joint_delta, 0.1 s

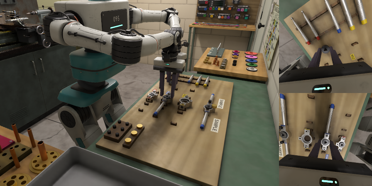R joints 85 10 -93 97 -96 87 -6, 394 23 58, 0 0 -100, -100 -4 0, 39. L joints 86 58 -100 126 -99 81 -41, 352 226 37, 0 0 -100, 94 -33 0, 37. Torso joints 360. Base. Camera 656 -789 483, -40 80 -45, 89 45 0

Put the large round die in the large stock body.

R503500502501503503500505 L500500500500500500500491 B500500500
